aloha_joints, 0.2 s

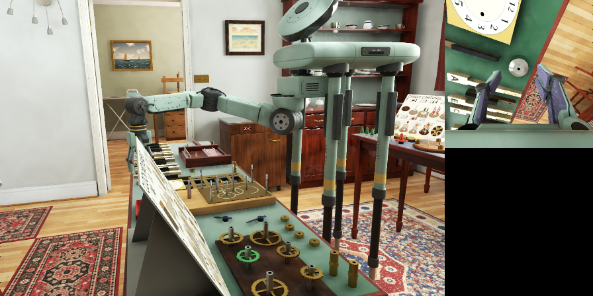R joints 47 103 -95 79 -76 88 -77, 815 -78 68, 0 0 -100, 95 31 0, 68. Torso joints 618. Base. Camera 805 1211 415, -24 -95 -22, -97 25 -2
[0.826, 1.803, -1.650, 1.380, -1.326, 1.541, -1.347, 0.56, 0.618, 0.000, 0.000, 0.000]

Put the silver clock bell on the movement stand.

[0.828, 1.802, -1.650, 1.383, -1.328, 1.539, -1.349, 0.56, 0.618, 0.000, 0.000, 0.000]
